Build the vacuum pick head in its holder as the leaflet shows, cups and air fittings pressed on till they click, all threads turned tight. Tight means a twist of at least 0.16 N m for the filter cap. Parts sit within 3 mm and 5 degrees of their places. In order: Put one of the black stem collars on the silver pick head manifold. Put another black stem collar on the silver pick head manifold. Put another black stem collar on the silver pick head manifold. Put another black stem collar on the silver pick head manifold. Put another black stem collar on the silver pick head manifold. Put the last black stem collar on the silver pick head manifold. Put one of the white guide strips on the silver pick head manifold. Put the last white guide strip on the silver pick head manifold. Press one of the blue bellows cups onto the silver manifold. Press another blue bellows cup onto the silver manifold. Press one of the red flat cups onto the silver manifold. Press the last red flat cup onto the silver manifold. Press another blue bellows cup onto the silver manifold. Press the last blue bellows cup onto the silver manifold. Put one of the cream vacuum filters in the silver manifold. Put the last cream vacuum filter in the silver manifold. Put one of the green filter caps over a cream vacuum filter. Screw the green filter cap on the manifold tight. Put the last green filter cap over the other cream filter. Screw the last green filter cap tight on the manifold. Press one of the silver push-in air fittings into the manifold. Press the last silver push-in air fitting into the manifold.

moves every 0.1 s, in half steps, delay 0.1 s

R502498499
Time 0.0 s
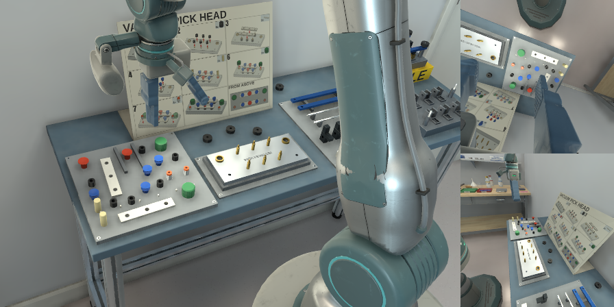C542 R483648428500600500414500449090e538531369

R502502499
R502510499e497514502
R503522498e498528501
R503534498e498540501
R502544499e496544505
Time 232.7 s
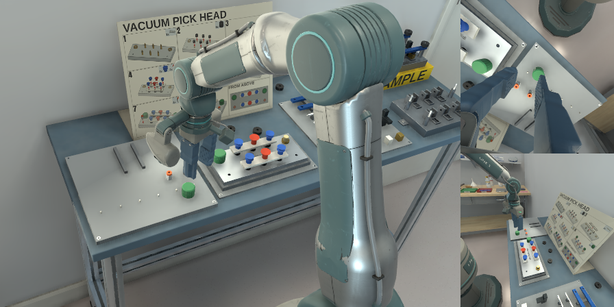C542 R502690433500600500448500415037e545569370

R491516480500462500500
R495516486500480500500
R498514494
R500508500
R502504499
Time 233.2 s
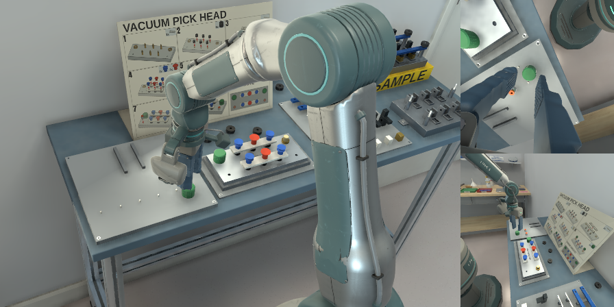C542 R500694430500600500469500405037e543569371

hold
hold
R502498499
R502498499500498500500
hold
hold
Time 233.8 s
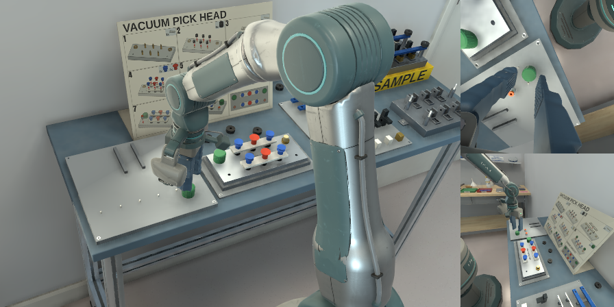C542 R500695430500600500470500405037e543569371

hold
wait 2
R503506500
R504514499500502500500
R504522499
R502524499
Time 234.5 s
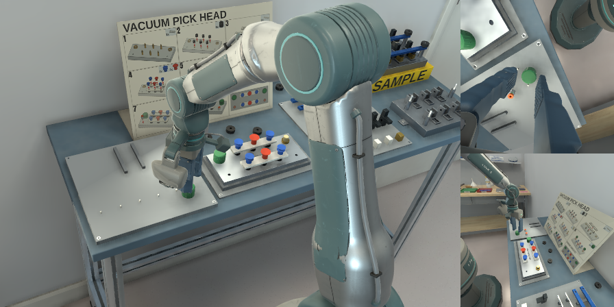C542 R500698430500600500469500405037e542570373

R502520499
R502514499
R503510500
R501506502
hold
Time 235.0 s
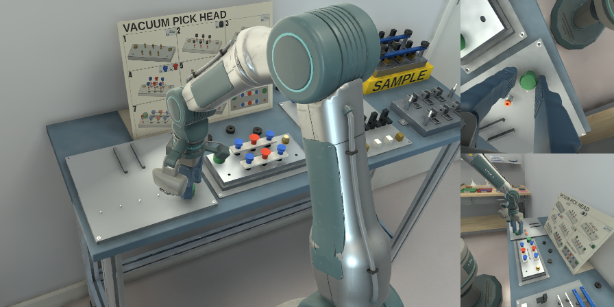C542 R500703431500600500469500405037e541572375

hold
R502496499
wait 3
R502498499
hold
hold
R502498499501500502486
hold
hold
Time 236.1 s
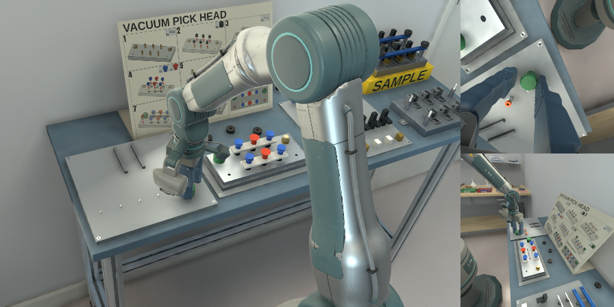C542 R500703431500600500469500405035e541572375

hold
R502490499
R502478499500500500494
R507464503500496500500
R517452510499486498500
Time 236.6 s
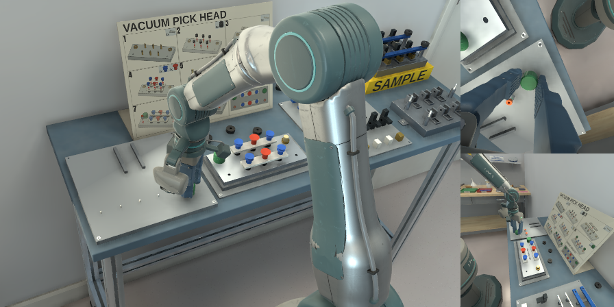C542 R501700431500600500469500405029e543570373

R536448526500476500500
R560452543500466500500
R575462555500462500500
R580472558499462498500
R580478561500460497500
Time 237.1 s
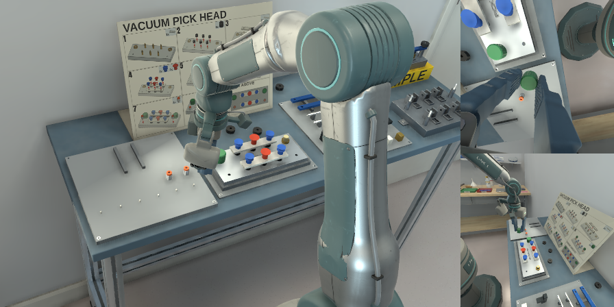C542 R512689440499600500493500400029e550568372

R580482561500460497500
R582486560500460497500
R583490562502460499500
R583494562503460498500
R583496562503460498500
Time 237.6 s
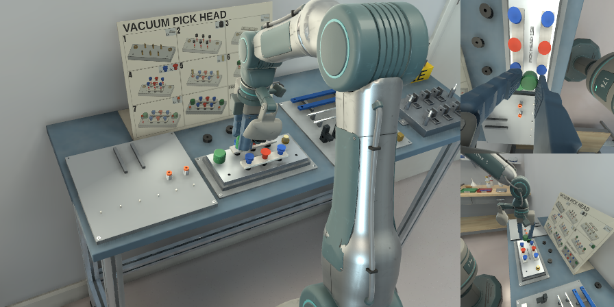C542 R536684459499600499535499406029e558571381

R582498560502462499500
R582504560502462499500
R576508556500460497500
R567512550500460497500
R550516540502464499500
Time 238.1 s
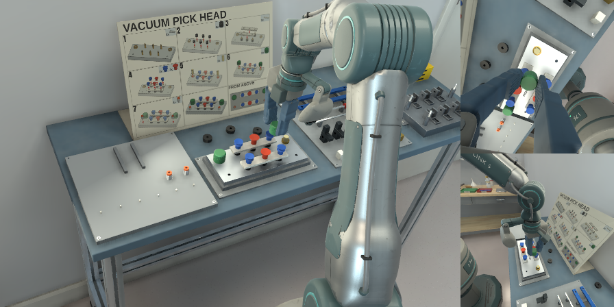C542 R558685475500600499567500426029e565577393

R535520525502472499500
R519520513503482498500
R507518503
R499514498
R499506498
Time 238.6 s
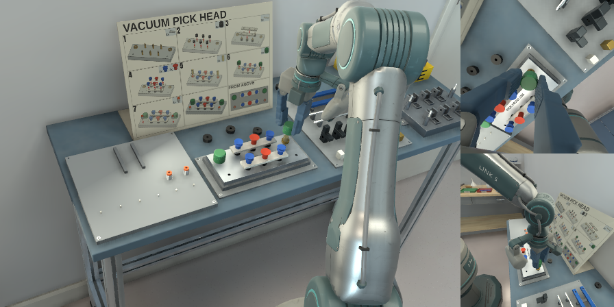C542 R565691481500600500580500439029e567580397

R499500498
R500498497
hold
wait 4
R498496497
hold
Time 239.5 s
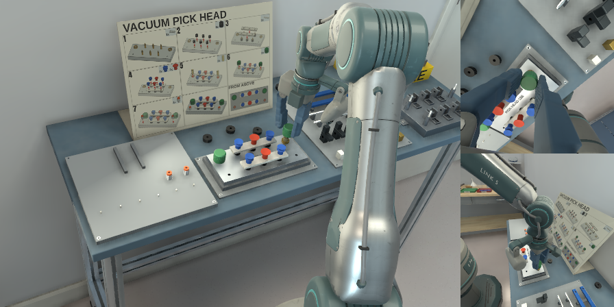C542 R565692481501600500579500439029e567580398

hold
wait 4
R498504497500500503500
R496512498498500504500
R498516497
R499516498
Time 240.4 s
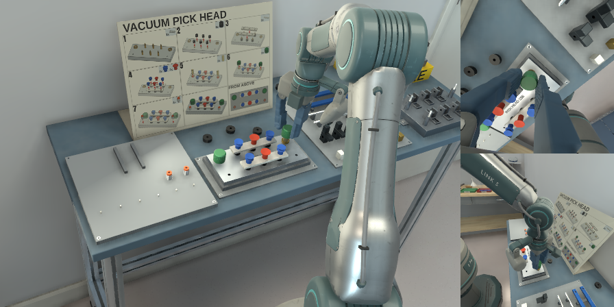C542 R564694481499600499579500439029e567581399

R500512497
R500506497
R500506497
R499508498
hold
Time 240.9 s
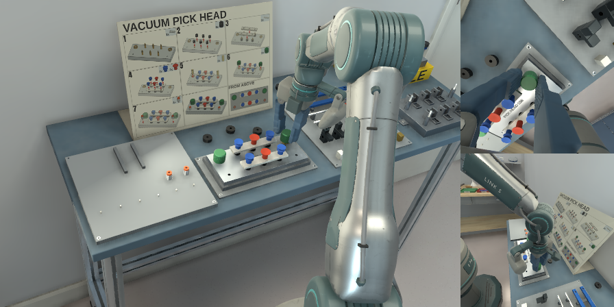C542 R564698481499600499579500439029e567582400

R499502498
hold
hold
R497502495500526500490
R493502493500556500500
R490502493500576500500
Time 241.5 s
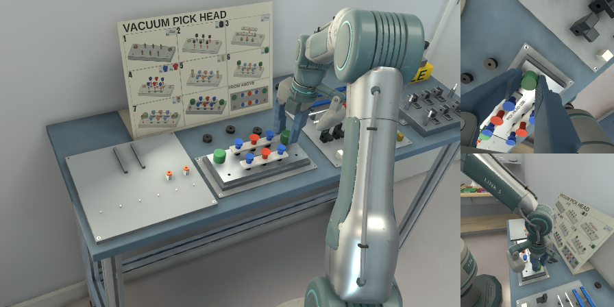C542 R564698480499600499570500429029e567582400

R487502492500590500500
R485502493500596500500
R484502494501596502500
R483502497501596502500
R483502500501598502500
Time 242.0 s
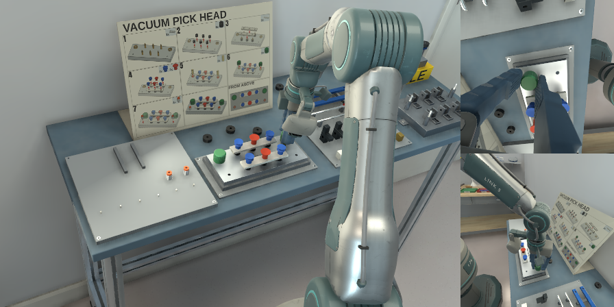C542 R561698479499600500483500401028e565581399

R484502502501598502500
R485502506501596502500
R486502508503596500500
R487502509503596500500
R490502510501596502500
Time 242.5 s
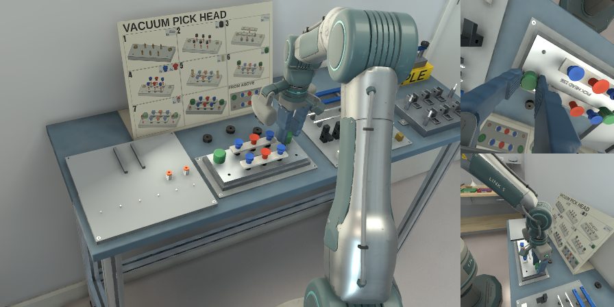C542 R559698481500600501416500446028e564582400

R491502511503598500500
R494502512502598499500
R496502512500596500500
R499502513503596500500
R501502512503596500500
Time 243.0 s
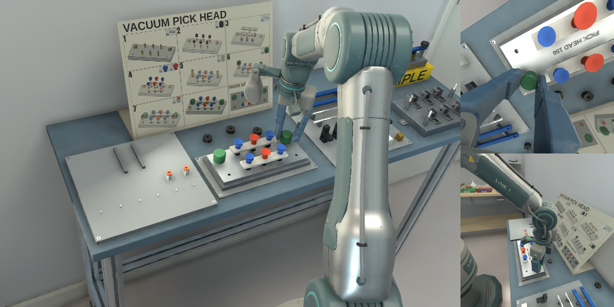C542 R558698484501600500406501534028e563584402

R503502510502596499500
R504502509502596499500
R506502508502588499500
R505502507502576499500
R503502505502558499500
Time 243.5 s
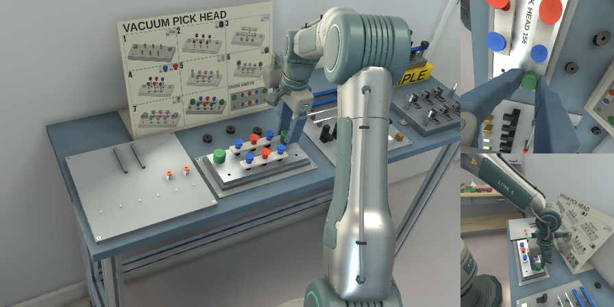C542 R560698486501600499470501596028e564586404

R502502503502538499500
R500502503502520499500
hold
hold
R497502502501500502510
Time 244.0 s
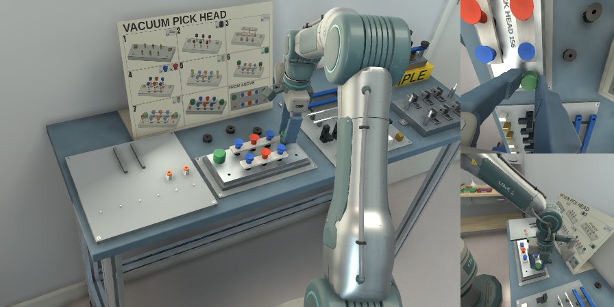C542 R561698486502600499488501599028e564586405

R497502502501500502506
hold
hold
R498502497
R498488497502496499500
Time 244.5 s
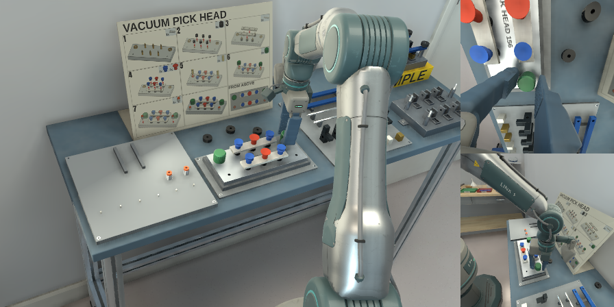C542 R561699487501600499488501599034e564586405

R497484500502486499500
R494484499500466500500
R490484497500444500500
R487484495500422500500
R486486490500406500500
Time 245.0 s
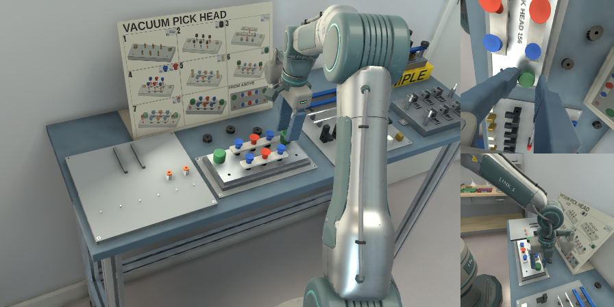C542 R559695487502600500456501590034e564585404

R488490486500398500500
R488494484500398500500
R492498481500398500500
R496498481500398500500
R501496480498398501500
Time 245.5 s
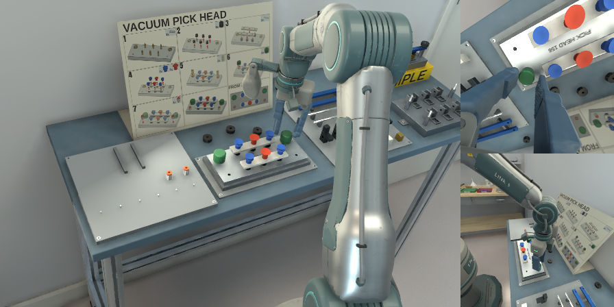C542 R556694483501600502400501506034e563582400

R503496480498398501500
R506498481500398500500
R507498483500398500500
R510496486500398500500
R514498488500396500500
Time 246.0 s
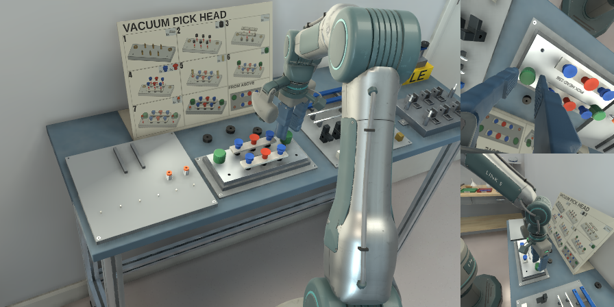C542 R558694479499600501439500421034e564580397

R515498490500396500500
R517498493499398498500
R518496497499398498500
R516498501500398500500
R512502504502406499500
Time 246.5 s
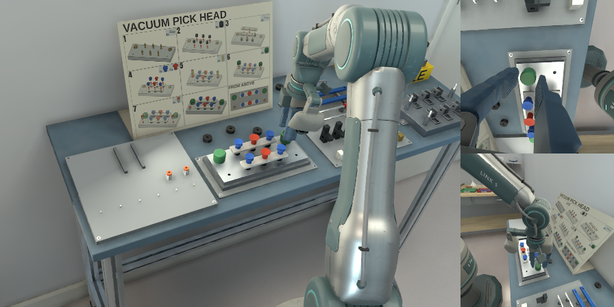C542 R563694479498600499532500405034e566580397

R511508505502416499500
R508510504500434500500
R505512504500452500500
R500510503500470500500
R497504502502486499500
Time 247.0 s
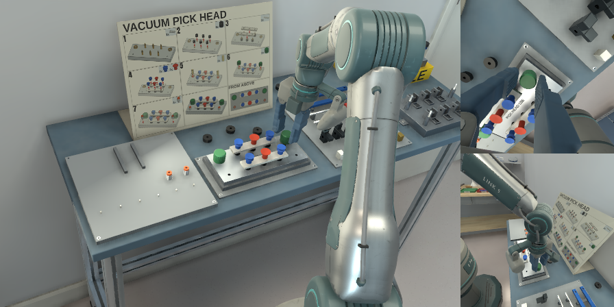C542 R565697480499600499577500436034e567582400

R498500501502496499500
R499498498
R499498498500500500500
hold
R499498498500500500484
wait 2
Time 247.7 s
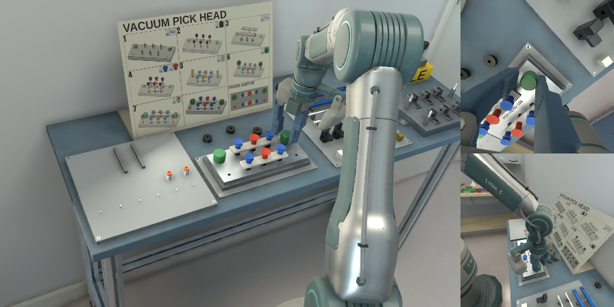C542 R564698481499600499580500439034e567582401

hold
R499498498501504502500
R497498495501526502500
R493498493501552502500
R490498493501576502500
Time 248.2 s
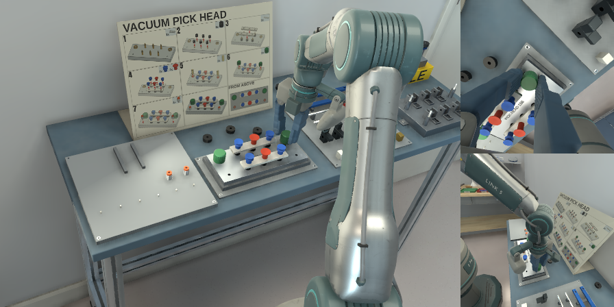C542 R564698480499600499570500429028e567582400

R487498492501590502500
R485498493501594502500
R485498496501596502500
R484498499501596502500
R483498500501596502500
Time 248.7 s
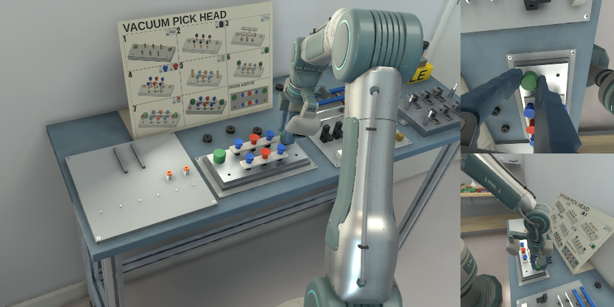C542 R561698479499600500492500400028e565581399

R485498503501596502500
R486498505503596500500
R487498506503596500500
R487498509503596500500
R490498510503596500500
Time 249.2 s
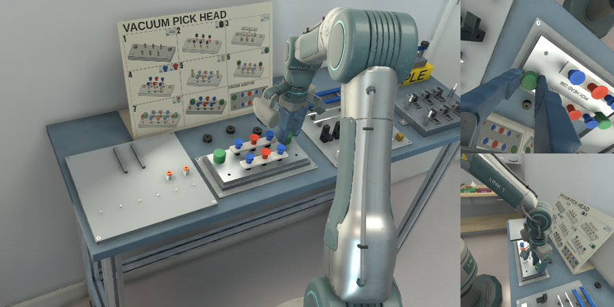C542 R559698481500600501416500446028e564582400

R491498511503596500500
R494498512503596500500
R496498512503596500500
R499498513502596499500
R501498512502596499500
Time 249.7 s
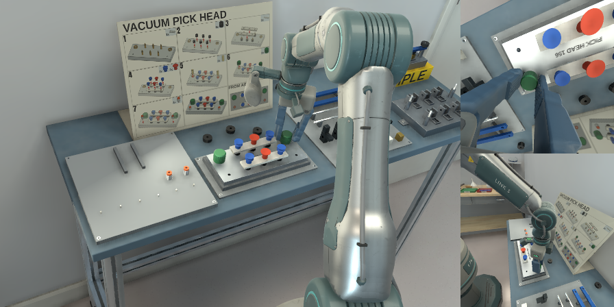C542 R558698484501600500406501534028e563584403

R503498510502596499500
R504496509502594499500
R506496508502586499500
R505496507502574499500
R503496505502556499500
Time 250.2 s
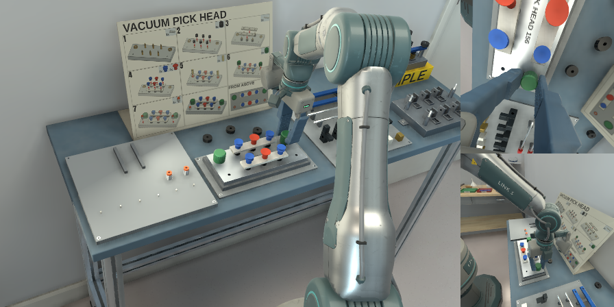C542 R560698486501600499458501591028e564586404

R501496504502538499500
R500496503502520499500
R497496502
hold
hold
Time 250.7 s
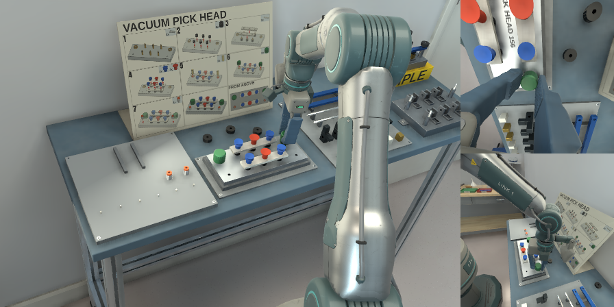C542 R561698486501600499488501599028e565586404

R497496502500500500510
R497496502500500500506
hold
hold
R499496498502496499500
R497490500502492499500
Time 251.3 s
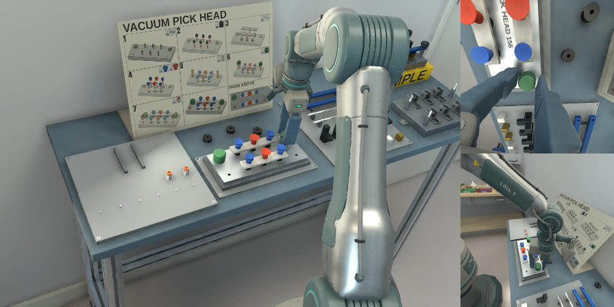C542 R561698487501600499488501599034e564586405

R494488499500476500500
R492484499500456500500
R489484495500432500500
R487484492500412500500
R486488488500402500500
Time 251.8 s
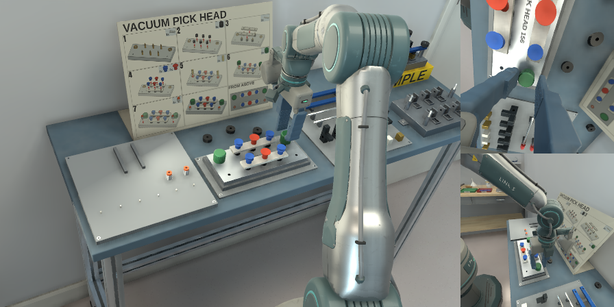C542 R558695487502600501441501580034e563585403

R487492485500398500500
R492496481498398501500
R495498482498398501500
R499498481500398500500
R501498480500398500500
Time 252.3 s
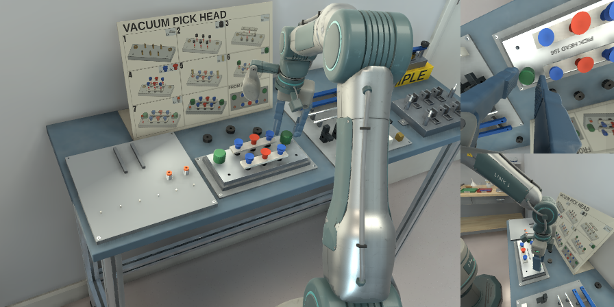C542 R556695483500600501400501496034e563582400

R503496480500398500500
R507498483500398500500
R510498483500396500500
R512498486500396500500
R515496490500398500500
